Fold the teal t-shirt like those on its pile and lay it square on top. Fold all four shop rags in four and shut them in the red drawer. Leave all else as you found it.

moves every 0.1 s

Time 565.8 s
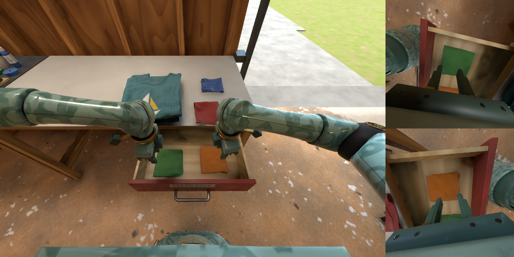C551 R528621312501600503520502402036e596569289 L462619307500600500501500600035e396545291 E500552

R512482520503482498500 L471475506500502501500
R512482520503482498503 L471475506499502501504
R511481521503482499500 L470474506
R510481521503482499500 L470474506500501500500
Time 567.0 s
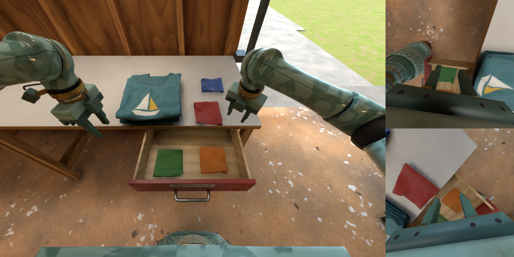C551 R541599338500599516583508445046e600561290 L425587315501600500508500600044e372531266 E500552

R506488512503489499500 L483484504
hold
hold
L500500499
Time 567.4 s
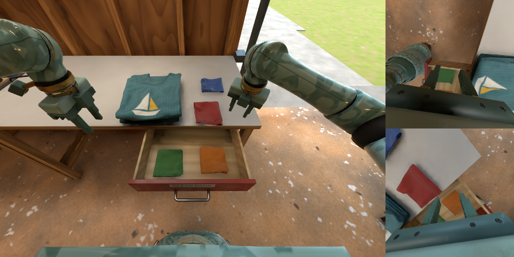C551 R542597340500598518587509451046e600560290 L422584315500600500508500600045e371530264 E500552

hold
hold
hold
R490505510500494499500
R480510520500489498500
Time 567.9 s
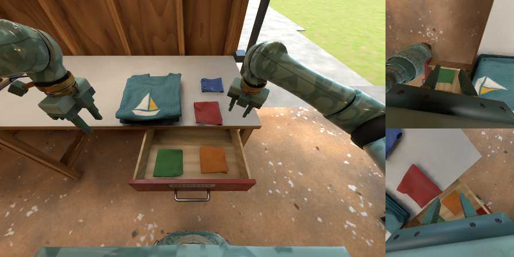C551 R541598342499598518588509453046e598561291 L422584315500600500508500600045e371530264 E500552

R474513525500486497500
R474513525500486497503
R475513525501485497500
R476513525501485497500
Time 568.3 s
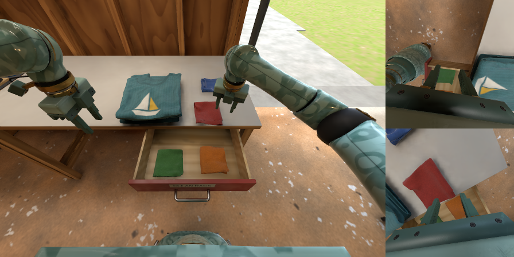C551 R532602351500599516595505469049e584564296 L422584315500600500508500600045e371530264 E500552

R475513525501485498500
R474513525501486498500
R475512525501486498500
R477512523501486497500
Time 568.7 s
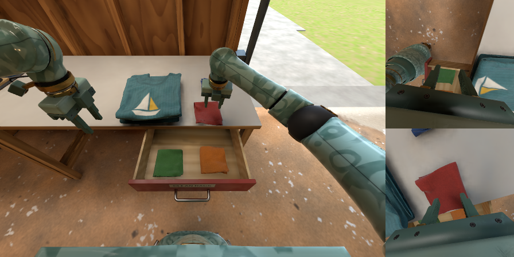C551 R520609363500599516600501492049e567565300 L422584315500600500508500600045e371530264 E500552

R485514515501491498500
R493515507
R499516503
R499516502
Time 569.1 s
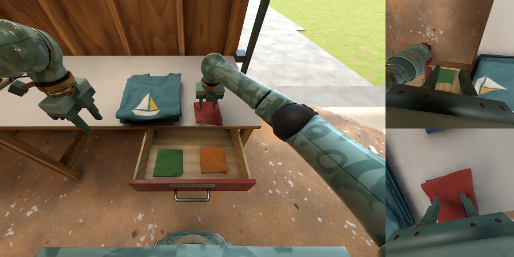C551 R516615367500599517600500500049e559565300 L422584315500600500508500600045e371530264 E500552

R498516502
R499515502
R500509501
R500503500
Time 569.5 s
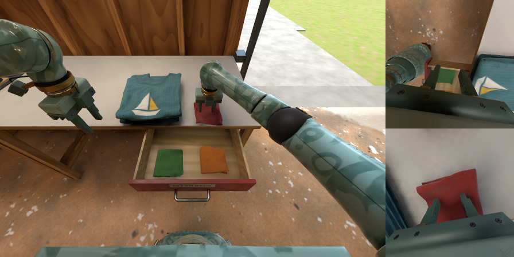C551 R516621368500599517600500500049e557567299 L422584315500600500508500600045e371530264 E500552

hold
hold
R500500495
R500500490
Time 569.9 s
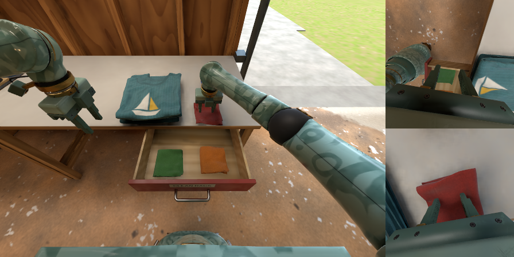C551 R516621367500599517600500500049e558568299 L422584315500600500508500600045e371530264 E500552

R500500487
R501499487
R500500487
R501500487500500500500
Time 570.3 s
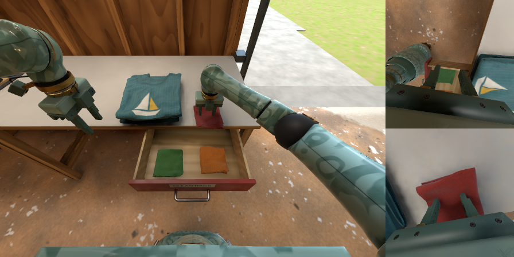C551 R516621361500598517600500500049e563571298 L422584315500600500508500600045e371530264 E500552

R500500486
R501500487
R500500487
R500500488
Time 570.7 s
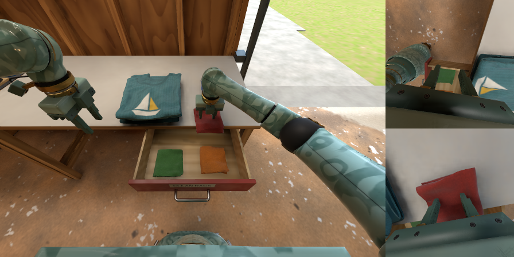C551 R516621356500598518600500500049e567573297 L422584315500600500508500600045e371530264 E500552

R500500492
hold
hold
hold
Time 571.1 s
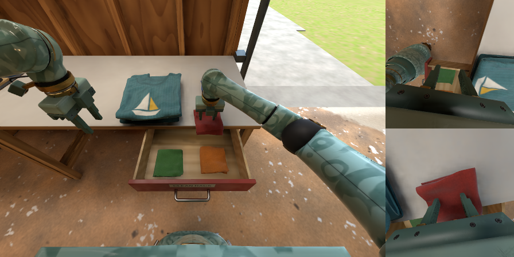C551 R516621355500598517600500500049e568574296 L422584315500600500508500600045e371530264 E500552

hold
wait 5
R500500497
R500500494
R500500493
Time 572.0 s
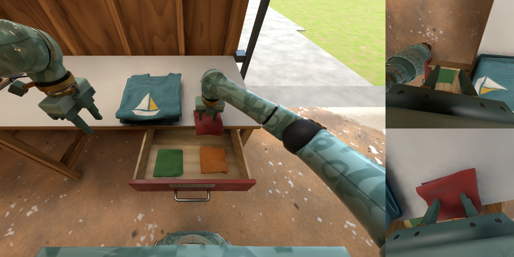C551 R516621354500598517600500500049e569574296 L422584315500600500508500600045e371530264 E500552

R500500493
hold
hold
hold
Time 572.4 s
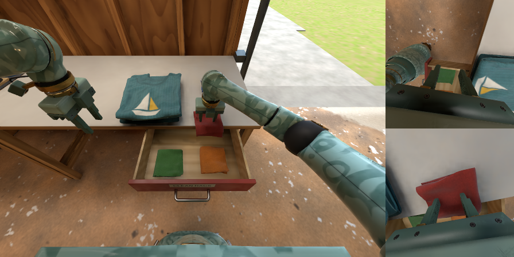C551 R516621352500598517600500500049e570574296 L422584315500600500508500600045e371530264 E500552

R501489500
R501479501
R501474501
R502476502 L503500500501500500505
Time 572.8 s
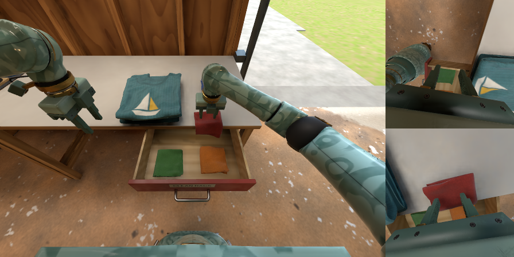C551 R516616352500598517600500500049e571571297 L422584315500600500508500600045e371530264 E500552

R503484509503500501500 L515505501505499500500
R505493516506500501500 L528509502510498499506
R506499520507499502500 L536511502513498499500e506500511
R506499521508499502500 L537511502514497499505
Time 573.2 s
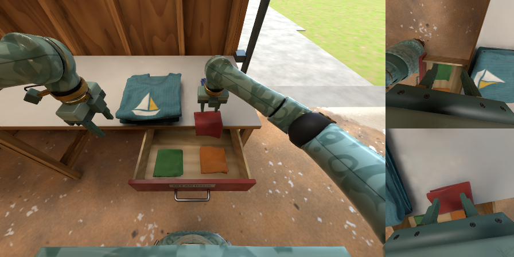C551 R518610358498597524600502501049e571569298 L431587316500599512506488599055e373530268 E500552

R506499521508500502500 L537511502514497499500
R505499520508500502500 L537511502513497498506
R505499520508499502500 L537511501513498498500
R506499520508499502500 L537511501513498499503
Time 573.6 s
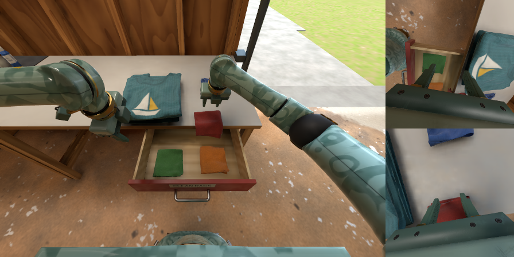C551 R520610367495594534600504502049e572570297 L447592317500595531501470595066e379531276 E500552

R506498520508500502500 L537513502514498499500
R506498520508500501500 L538516503515499499503
R505498520508499501500 L538518504515500499500
R505498520508499502500 L538518503515500499503
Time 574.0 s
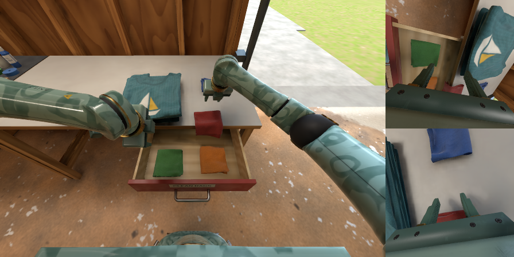C551 R522609375493590544600506503049e573570297 L462599319499587550500450587072e392535289 E500552

R505498520508500502500 L538517503515500500500
R506498519508500502500 L538517503515500500503
R505498519508499502500 L538517503515500499500
R506499520508499502500 L538517503515500499503
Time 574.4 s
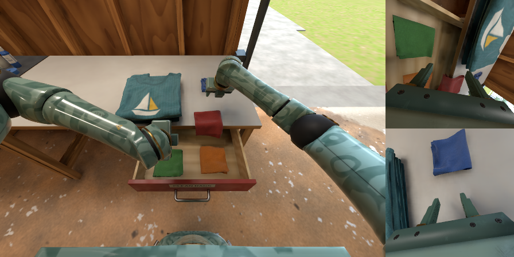C551 R524609384490584553600508505049e573570297 L478606321499574567500433574078e412543299 E500552

R505498520508500502500 L538516503515500500500
R505497519508500502500 L538516503515500500503
R505497519508499502500 L537516502515500500500
R506498519508499502500 L537517502515500500503
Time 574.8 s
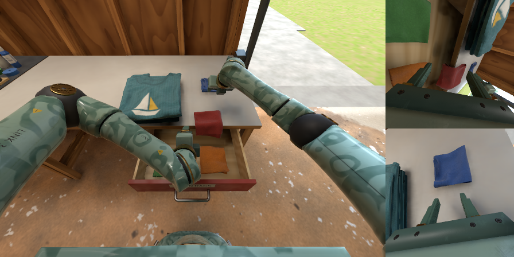C551 R526609392488578562599511507049e572570297 L494613322499558582500418558084e432555302 E500552

R506498520508500501500 L537517502515500500500e545528492
R506498519508500501500 L537516502515500500503e544526489
R505497519508499502500 L537516502515500500500e543526486
R505499518507499502500 L535516502514500500500e537529483
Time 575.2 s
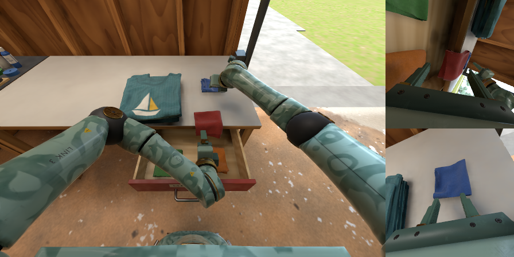C551 R529608401485570570599512509049e570569298 L510620324500538592500408538090e451567298 E500552

R503498512505500501500 L522509502509500500500e521520487
hold
L499500500
hold
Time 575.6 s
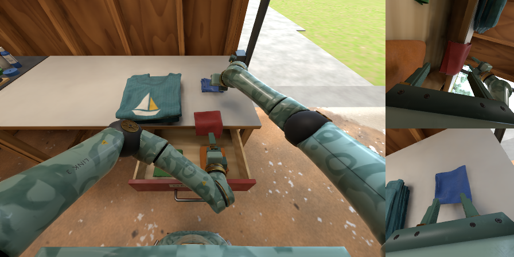C551 R530608404485567573599513509049e569568299 L516623324500531595500405531090e457573295 E500552

hold
hold
L499502507500500500505
L499504515500500500510e499497502
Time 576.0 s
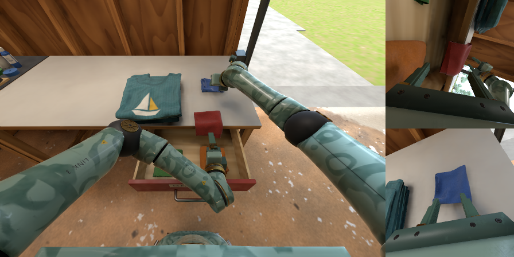C551 R530608404485567573599513509049e569569298 L516623325500531595500405531095e457572295 E500552

L500505519e496501501
L500506518500500500505e495503500
L500506517e498500500
L499505518e500496501
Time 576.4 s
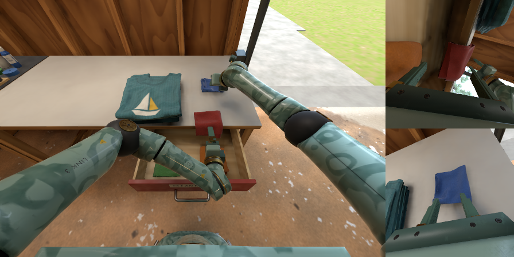C551 R530608404485567573599513509049e569568298 L516625332500531595500405531105e456572295 E500552

L500503519e498497501
L500501520e497500501
L500500520e498499501
L500500521501501500500
